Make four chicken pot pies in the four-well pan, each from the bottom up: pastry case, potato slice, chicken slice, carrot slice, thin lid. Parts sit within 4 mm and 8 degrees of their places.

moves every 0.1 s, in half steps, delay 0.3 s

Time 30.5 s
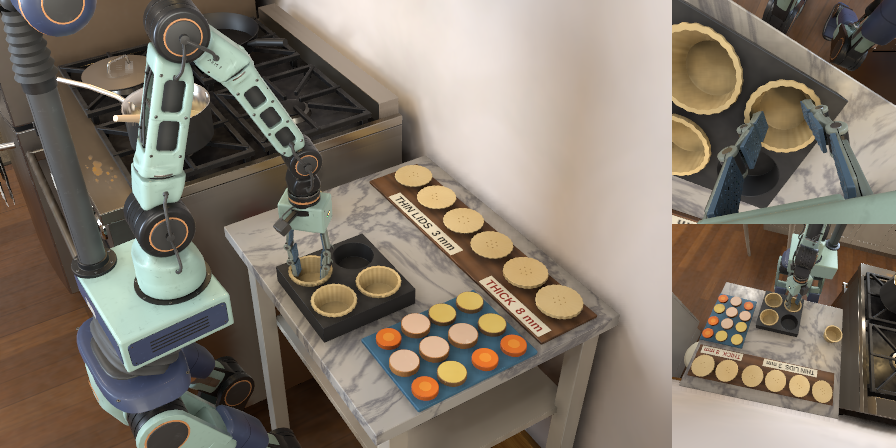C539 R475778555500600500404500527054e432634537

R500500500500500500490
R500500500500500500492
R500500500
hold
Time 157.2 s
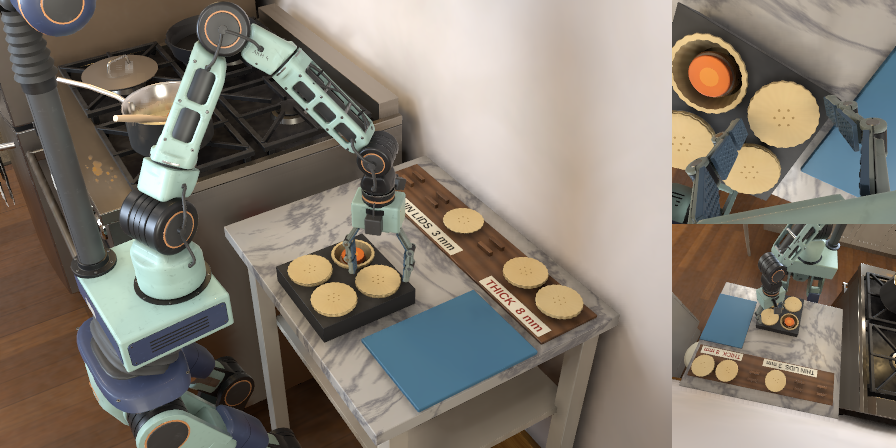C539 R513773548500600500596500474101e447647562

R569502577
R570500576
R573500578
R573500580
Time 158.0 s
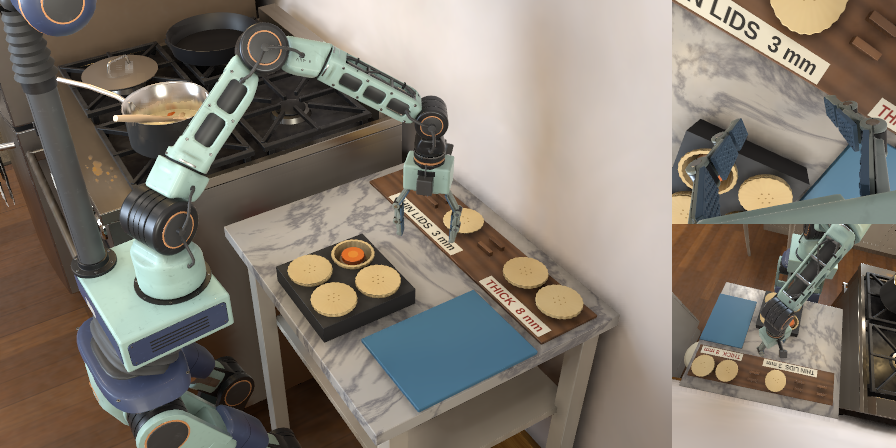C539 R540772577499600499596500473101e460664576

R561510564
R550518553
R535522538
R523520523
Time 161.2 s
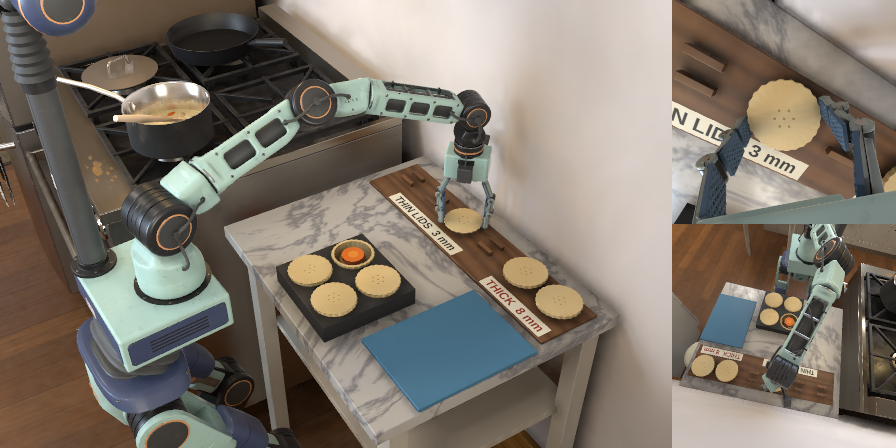C539 R562784601500600500596500473093e480695579

hold
hold
R500500500500500500497
hold
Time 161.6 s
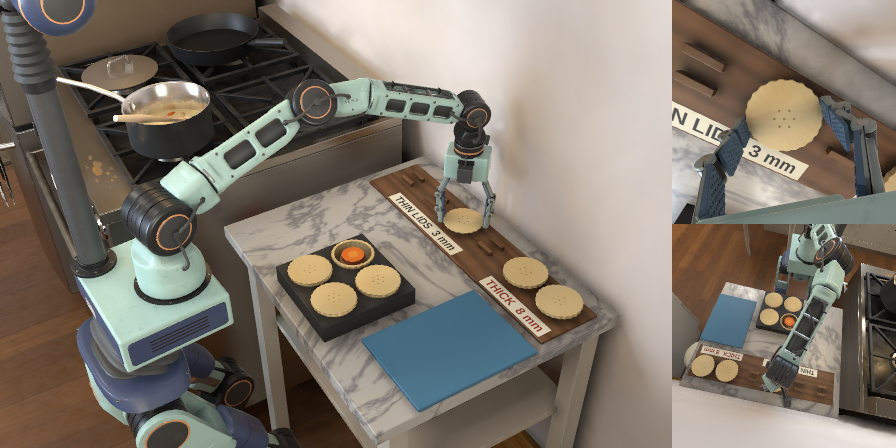C539 R562784601500600500596500473090e480695579

R500500500500500500490
hold
R500502500500500500505
hold
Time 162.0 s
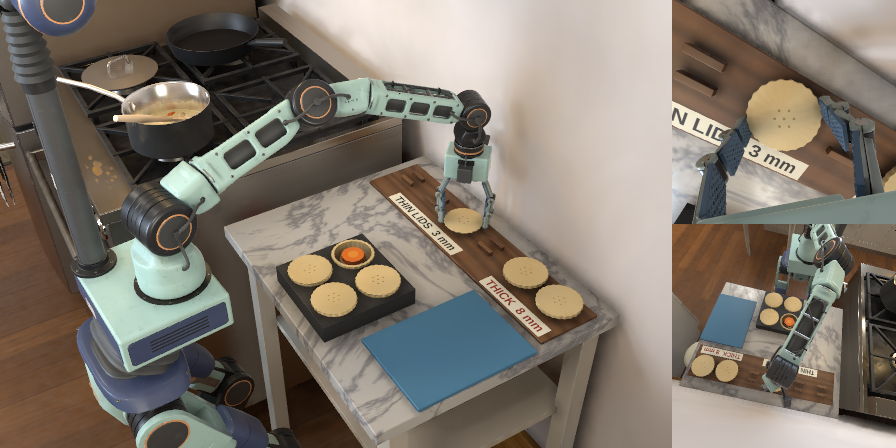C539 R562783601500600500596500473088e480695579

hold
R500500500500500500496
hold
hold
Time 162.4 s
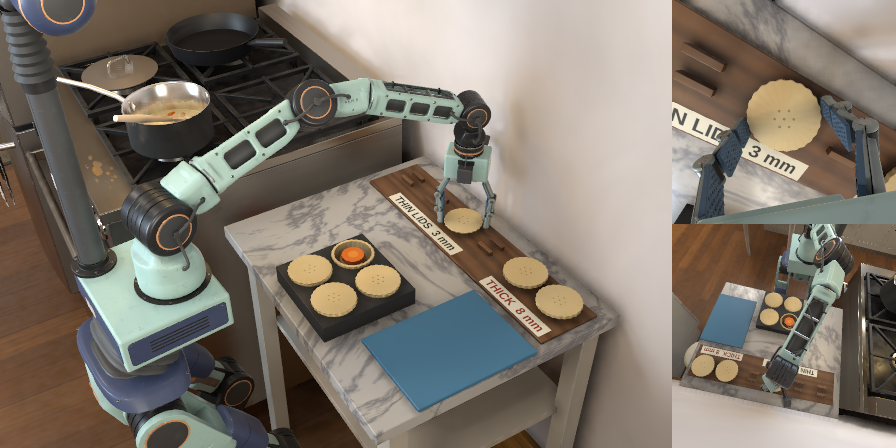C539 R562784601500600500596500473092e480695579

hold
hold
hold
hold
hold
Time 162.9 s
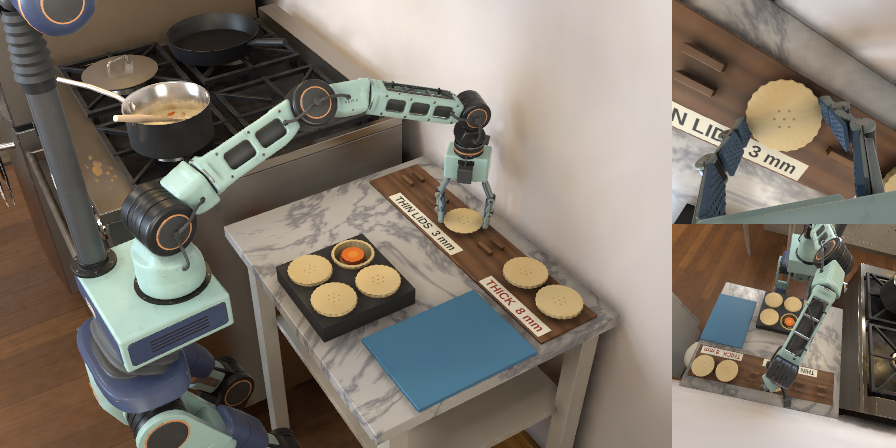C539 R562784601500600500596500473089e480695579

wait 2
R499488498
R495474495
R478452489e474456509
R462442481
R442450470
R425470460
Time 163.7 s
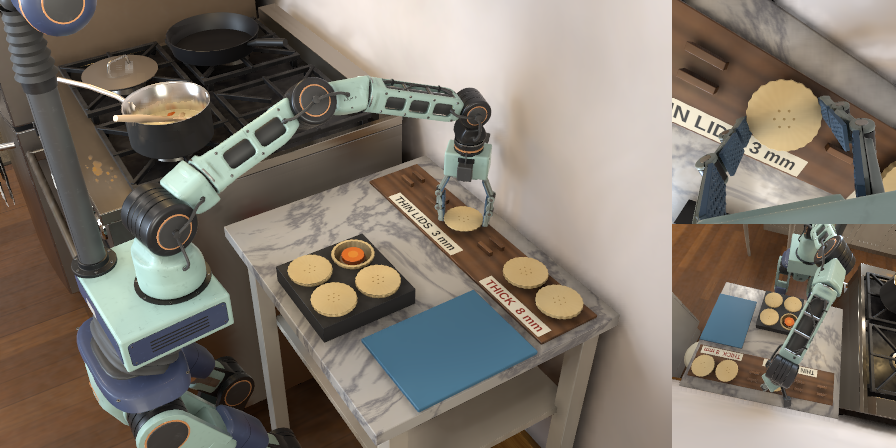C539 R562781601500600500596500473088e479693579

R413488455
R408496452
R406500451
R406500451
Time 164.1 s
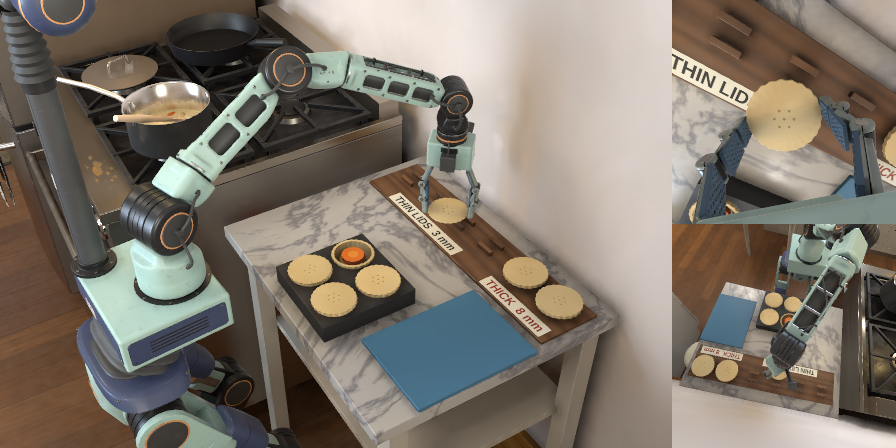C539 R550771595500600501596500473089e467676581

R405500449
R405498449e438448479
R408500450
R408500452
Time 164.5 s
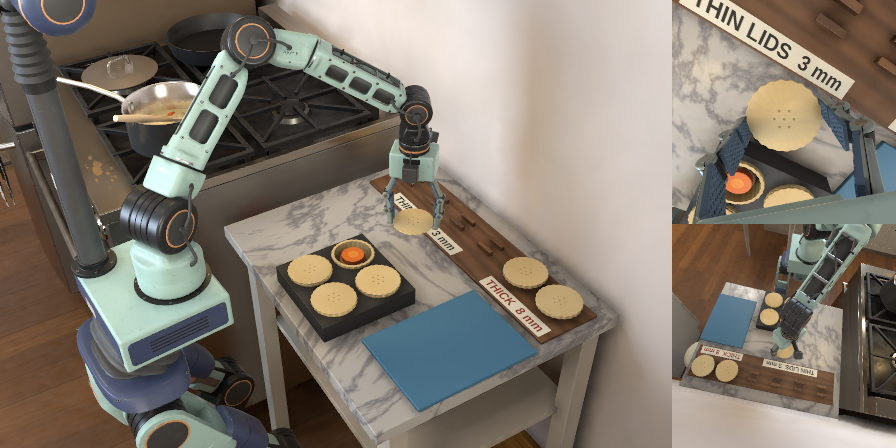C539 R527771583501600501596500473088e448656576

R420500457
R437500467
R459500478
R475500486
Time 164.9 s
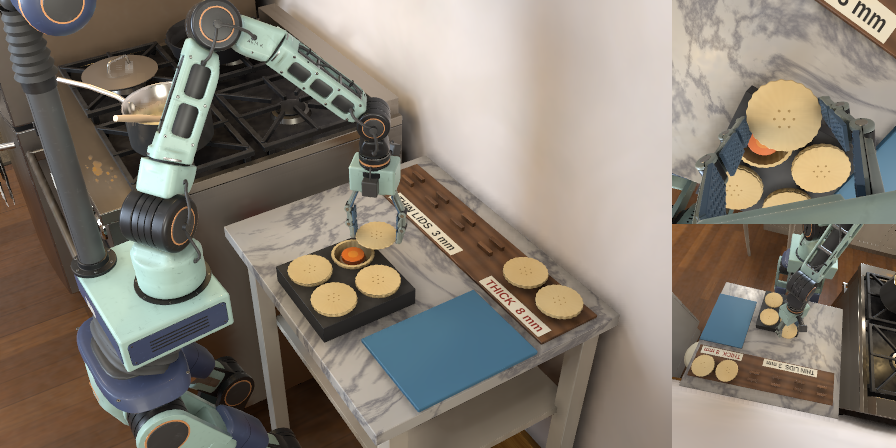C539 R506771572501600501596500474088e436645568

R488500495
hold
R500500500
hold
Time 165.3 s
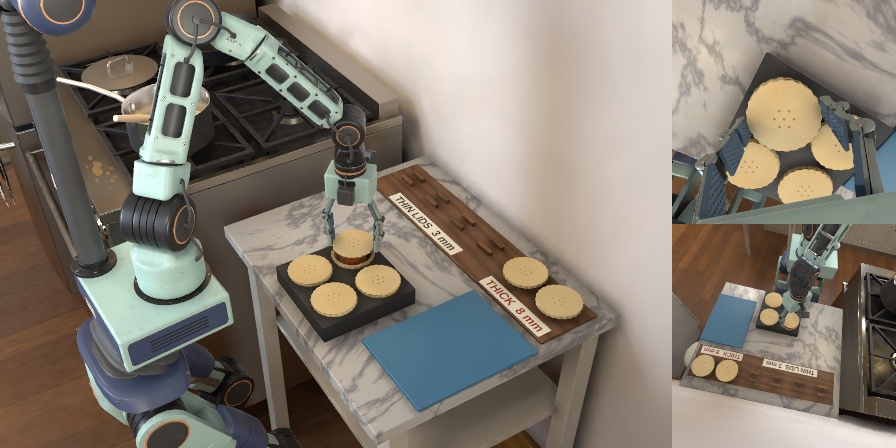C539 R498771568500600501596500474089e432643565

hold
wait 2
R500498500
hold
hold
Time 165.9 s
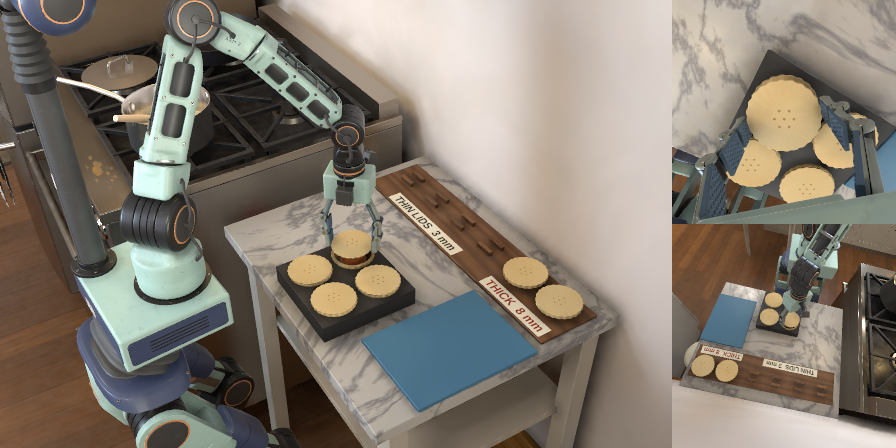C539 R498771568500600500596500474088e432643565

hold
R502508501
R502514501
R502518501
R500516500
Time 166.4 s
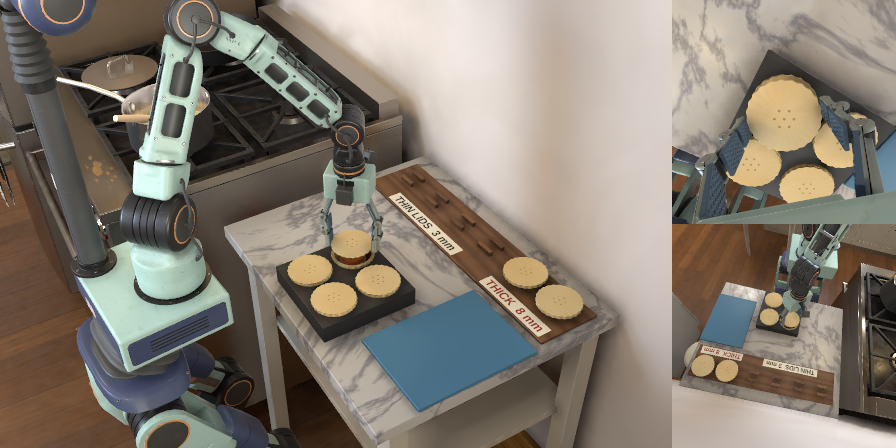C539 R498771568500600500596500474088e432643565

R500512500
R500508500499500498513
hold
R498500501500500500500
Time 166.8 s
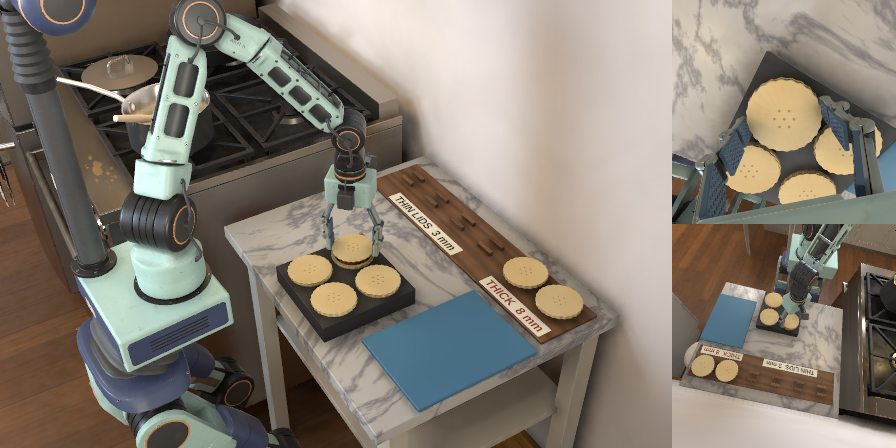C539 R498774568500600500596500473088e434644567

hold
hold
hold
R500488500
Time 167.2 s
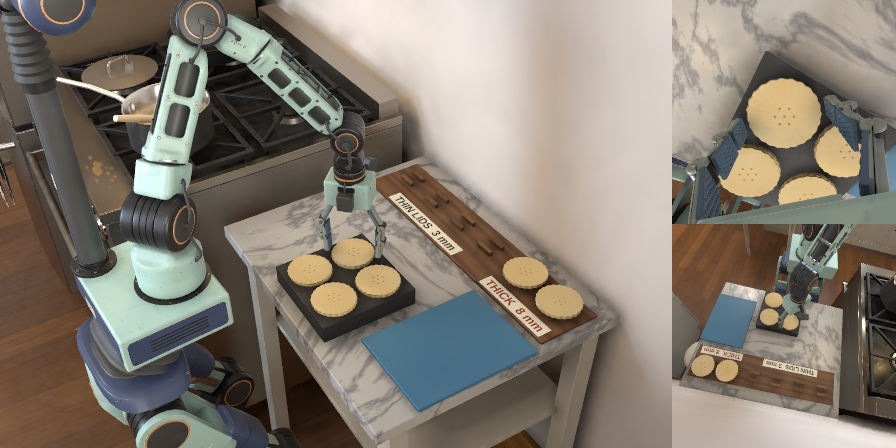C539 R498775568500600500596500474102e434644567

R500470500
R500446500
R500424500500500500537
R491412496
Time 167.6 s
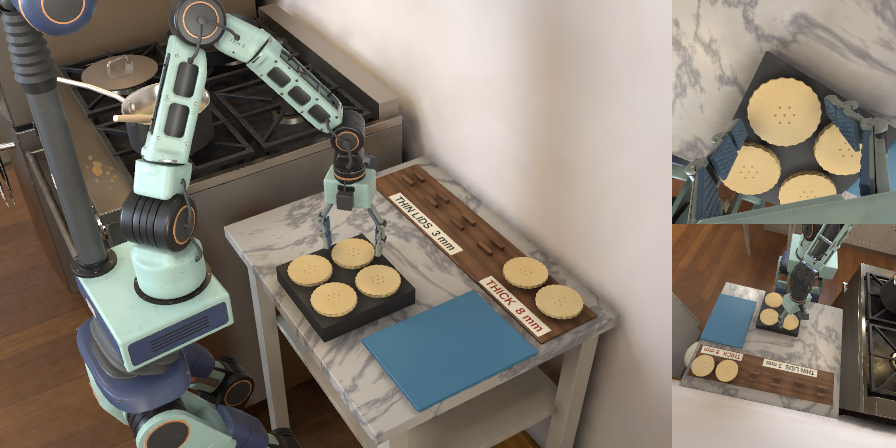C539 R498773568500600500596500473102e434644567

R478410489
R462420481
R450432476
R457458479
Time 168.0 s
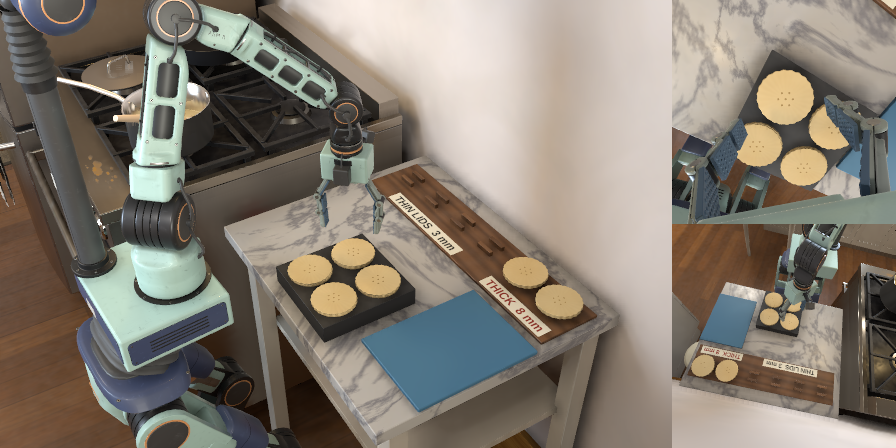C539 R496754567501600500596499474102e423636553

R474480486
R486496495
hold
hold
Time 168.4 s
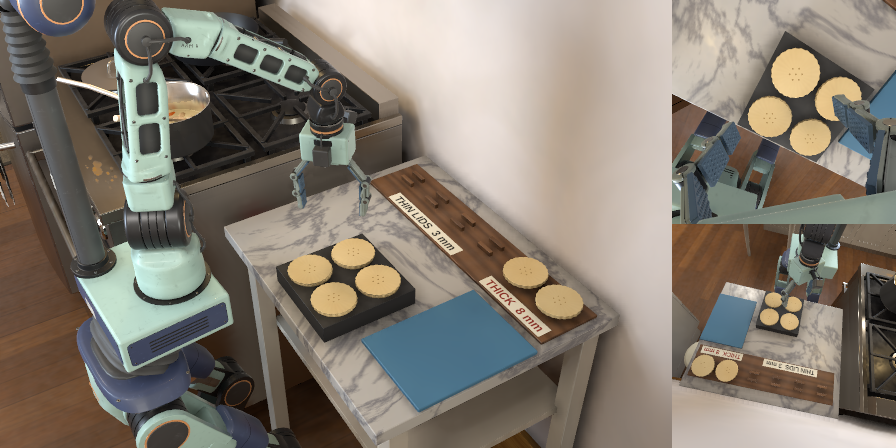C539 R487744562501600500596499474130e419631527

hold
hold
hold
hold
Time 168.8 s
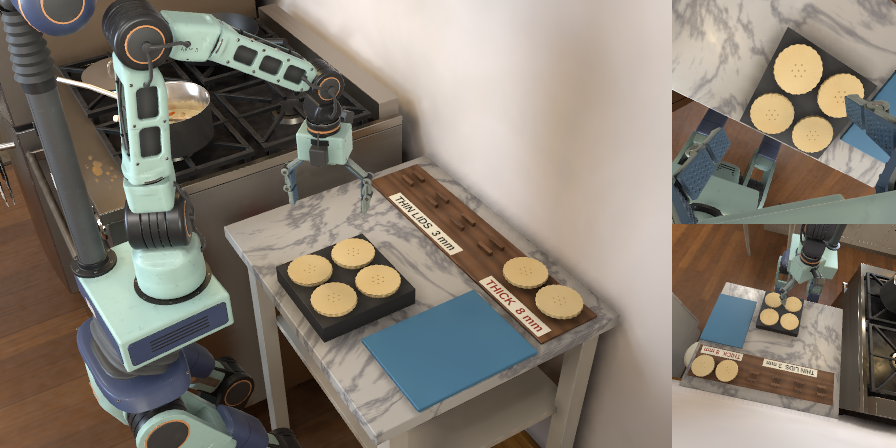C539 R487744562500600500596500474138e419631526

hold
hold
hold
hold
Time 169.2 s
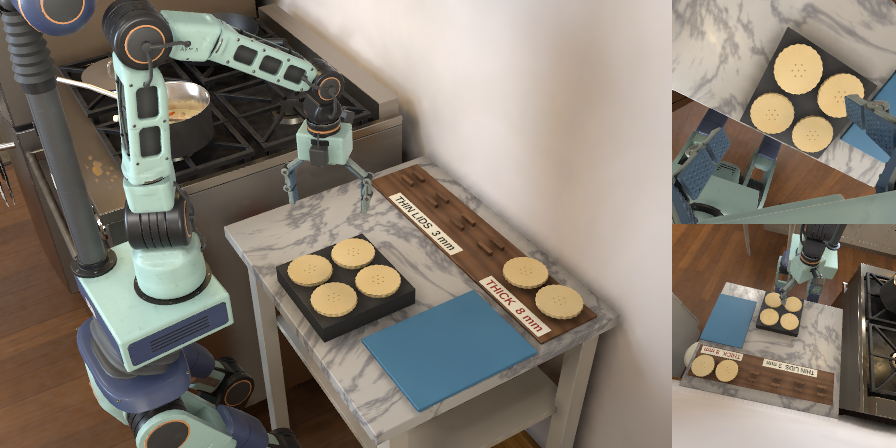C539 R487744562500600500596500474138e419631527

hold
hold
hold
hold
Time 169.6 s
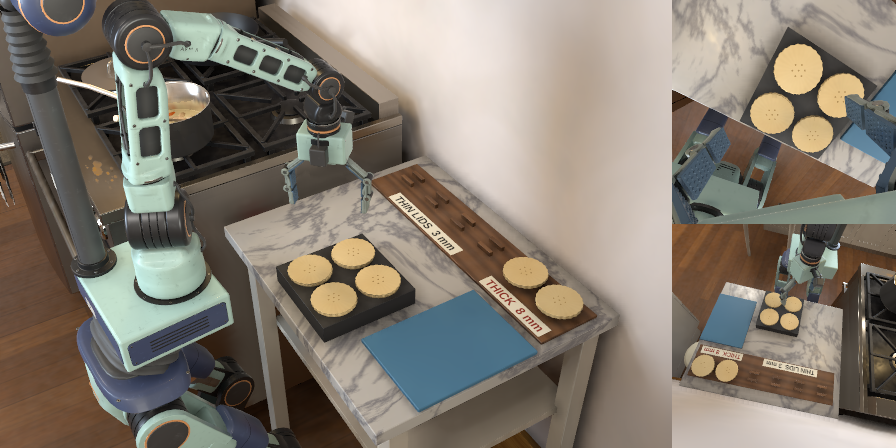C539 R487744562500600500596500474138e419631527

done
